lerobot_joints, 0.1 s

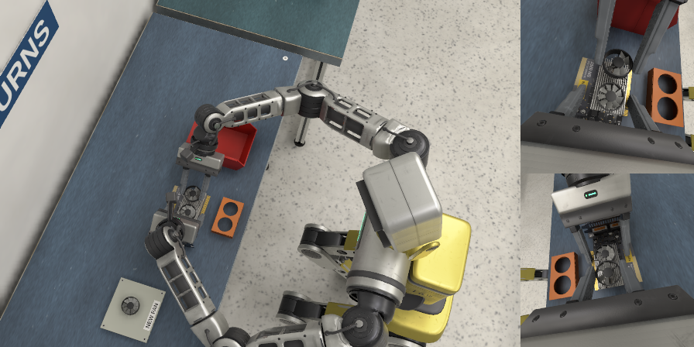R joints 74 24 -65 73 -78 73 -49, 534 -2 58, -1 68 -73, 100 3 1, 43. L joints 65 27 -57 76 -88 77 -49, 535 47 18, 2 -63 -78, -100 -3 0, 75. Torso joints 219. Base. Camera 275 449 1377, 8 -39 -92, -94 -32 6
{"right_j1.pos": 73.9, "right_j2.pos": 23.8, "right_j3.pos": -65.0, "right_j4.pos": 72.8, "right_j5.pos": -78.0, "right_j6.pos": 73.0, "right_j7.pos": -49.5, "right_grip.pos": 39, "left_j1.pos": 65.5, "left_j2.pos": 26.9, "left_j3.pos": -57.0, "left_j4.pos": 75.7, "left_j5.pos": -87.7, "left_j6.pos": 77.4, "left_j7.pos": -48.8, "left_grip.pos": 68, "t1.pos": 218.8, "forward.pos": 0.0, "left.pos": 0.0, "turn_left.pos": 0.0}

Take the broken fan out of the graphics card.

{"right_j1.pos": 74.9, "right_j2.pos": 23.6, "right_j3.pos": -64.6, "right_j4.pos": 72.1, "right_j5.pos": -77.3, "right_j6.pos": 74.1, "right_j7.pos": -49.3, "right_grip.pos": 23, "left_j1.pos": 64.1, "left_j2.pos": 26.5, "left_j3.pos": -58.7, "left_j4.pos": 74.9, "left_j5.pos": -89.8, "left_j6.pos": 76.7, "left_j7.pos": -49.3, "left_grip.pos": 68, "t1.pos": 217.3, "forward.pos": -0.2, "left.pos": 0.0, "turn_left.pos": 0.0}
